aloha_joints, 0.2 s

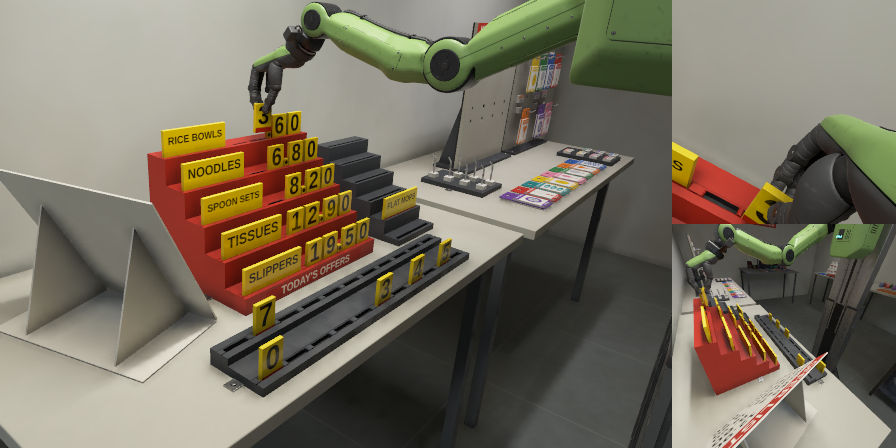R joints 54 -2 53 -64 9, 766 -117 318, 10 13 -99, 99 -10 9, 3, tips 15 37 124, 24 56 125, 6 55 126, -10 44 55. Torso joints 859. Base. Camera -17 798 526, 50 -79 -36, -83 -55 7
[0.944, -0.043, 0.919, -1.121, 0.162, 0.03, 0.015, 0.037, 0.124, 0.024, 0.056, 0.125, 0.006, 0.055, 0.126, -0.010, 0.044, 0.055, 0.859, 0.000, 0.000, 0.000]

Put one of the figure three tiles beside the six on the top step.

[0.986, -0.039, 0.823, -1.048, 0.160, 0.00, 0.017, 0.051, 0.119, 0.022, 0.050, 0.123, 0.006, 0.047, 0.122, -0.010, 0.044, 0.055, 0.859, 0.000, 0.000, -0.001]
